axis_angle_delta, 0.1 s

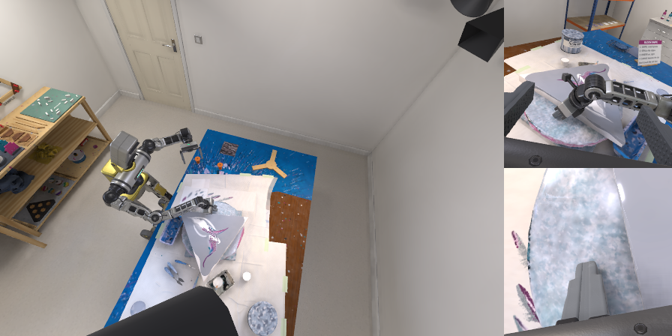R 651 0 872, 43 24 -87, 22 -96 -15, 0. L 448 162 1218, 59 -75 -29, -79 -62 1, 110. Base. Camera 986 -613 2489, -9 55 -83, 96 27 7

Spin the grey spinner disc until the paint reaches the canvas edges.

right position: -6.5 -5.3 -0.8; rotation: -0.37 0.93 -0.04 13.2; gripper: 0.0
left position: 0.0 -0.1 0.0
base: 0.0 0.0 0.0
